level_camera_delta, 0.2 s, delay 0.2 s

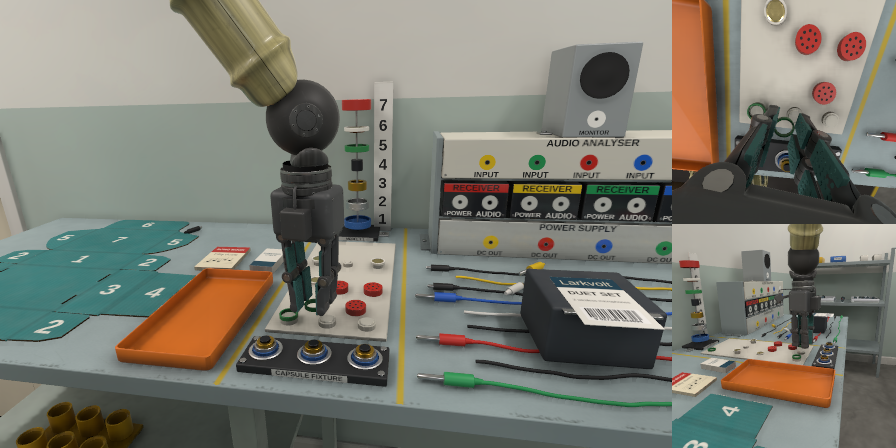R -38 259 484, 1 100 0, 94 -1 -33, 24. Base. Camera 316, -1 31 95, 100 3 0

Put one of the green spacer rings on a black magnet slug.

R446494487500483500499 B500500500
